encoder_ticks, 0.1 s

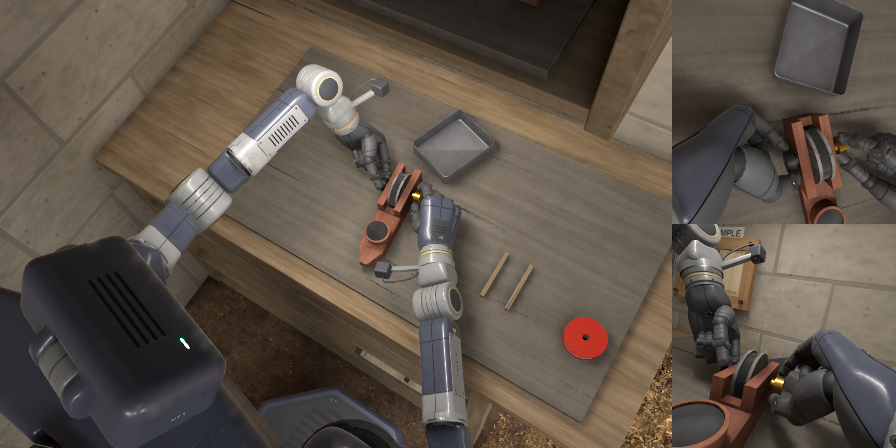R joints 44 23 -80 83 -6 -2 54, 576 17 61, 49 62 -61, 74 7 67, 13, tips 14 27 124, 15 66 125, 7 44 63, -10 41 56, -22 42 51. L joints 20 59 -45 48 64 -90 44, 575 99 60, -53 -63 -56, -68 -7 73, 16, tips 15 -24 124, 15 -67 126, 7 -44 63, -10 -42 56, -22 -42 51. Torso joints 576. Base. Camera 96 -312 1165, 28 35 -89, 56 -82 -14
2552,2315,1137,2995,1985,2021,2659,13,14,27,124,15,66,125,7,44,63,-10,41,56,-22,42,51,2273,2715,1539,2598,2777,1019,2544,16,15,-24,124,15,-67,126,7,-44,63,-10,-42,56,-22,-42,51,576,0,0,2048

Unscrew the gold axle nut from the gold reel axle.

2535,2432,1079,3030,2099,1877,2735,20,14,22,124,15,70,125,7,43,68,-10,41,59,-21,41,52,2338,2653,1504,2752,2727,1091,2554,23,15,-20,124,15,-74,126,7,-43,68,-10,-41,60,-22,-41,54,576,0,0,2048
